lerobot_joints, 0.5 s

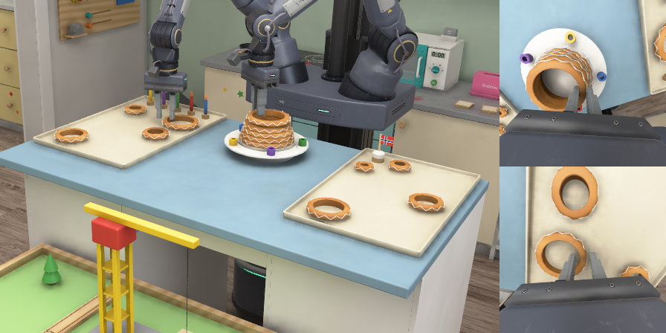R joints 14 36 1 103 -31 41 -9, 457 -299 34, 0 1 -100, 34 -94 -1, 26. L joints -31 45 0 95 -22 53 19, 440 -13 103, -1 0 -100, -46 -89 0, 13. Torso joints 460. Base. Camera 2039 865 704, -80 -45 -39, -50 86 5
{"right_j1.pos": 13.7, "right_j2.pos": 35.8, "right_j3.pos": 1.2, "right_j4.pos": 102.8, "right_j5.pos": -31.2, "right_j6.pos": 41.0, "right_j7.pos": -9.2, "right_grip.pos": 24, "left_j1.pos": -30.6, "left_j2.pos": 45.3, "left_j3.pos": 0.5, "left_j4.pos": 94.6, "left_j5.pos": -21.9, "left_j6.pos": 52.9, "left_j7.pos": 18.9, "left_grip.pos": 12, "t1.pos": 460.1, "forward.pos": 0.0, "left.pos": 0.0, "turn_left.pos": 0.0}

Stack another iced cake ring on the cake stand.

{"right_j1.pos": 13.4, "right_j2.pos": 37.3, "right_j3.pos": 0.3, "right_j4.pos": 103.0, "right_j5.pos": -32.3, "right_j6.pos": 39.2, "right_j7.pos": -8.2, "right_grip.pos": 24, "left_j1.pos": -30.4, "left_j2.pos": 45.9, "left_j3.pos": 0.3, "left_j4.pos": 95.0, "left_j5.pos": -22.2, "left_j6.pos": 51.7, "left_j7.pos": 19.0, "left_grip.pos": 8, "t1.pos": 460.1, "forward.pos": 0.0, "left.pos": 0.1, "turn_left.pos": 0.0}
